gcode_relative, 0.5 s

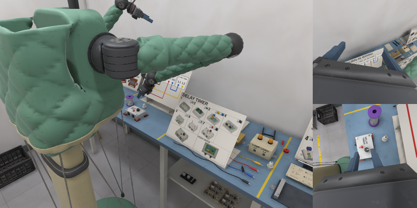R 513 137 182, 0 59 -81, 100 0 0, 34. L 727 244 657, 74 -45 -50, -56 -82 -9, 110. Base. Camera -374 -815 840, 65 59 -49, 67 -74 -1

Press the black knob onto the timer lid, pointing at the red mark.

T1 G91 G1 X-0.2 Y-14.4 Z40.7 A0.0 B0.0 C0.0 S59.5
